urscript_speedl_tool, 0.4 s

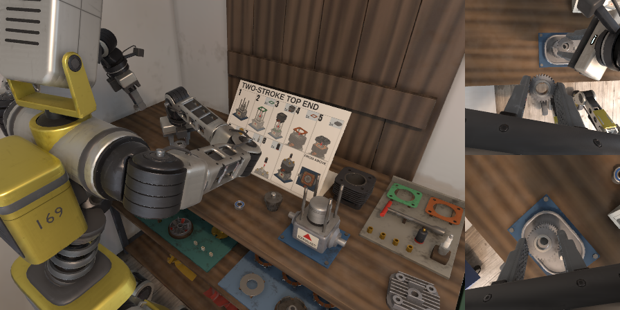R -193 570 909, -13 93 34, 93 0 36, 42. L -303 416 900, 26 95 18, 58 0 -81, 35. Base. Camera 679, -1 57 82, 100 1 0

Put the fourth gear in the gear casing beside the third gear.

speedl(in_tool([-0.016, 0.003, 0.039, 0.00, 0.00, 0.00]), a=5) # right
rq_move(181) # right
speedl(in_tool([0.000, 0.000, 0.000, 0.00, 0.00, 0.00]), a=5) # left
rq_move(255) # left
set_base([0.000, 0.000, 0.000])
